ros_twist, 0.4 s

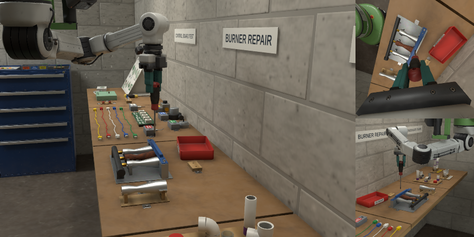R 716 136 282, 0 0 -100, 81 59 0, 31. Base. Camera 476 -1125 481, 25 94 -23, 97 -25 1

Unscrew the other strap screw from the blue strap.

twist: {linear: {x: -0.012, y: 0.121, z: -0.028}, angular: {x: 0.02, y: 0.01, z: -1.91}}
gripper: {position: 0.000}
cmd_vel: {linear: {x: 0.000, y: 0.000}, angular: {z: 0.000}}
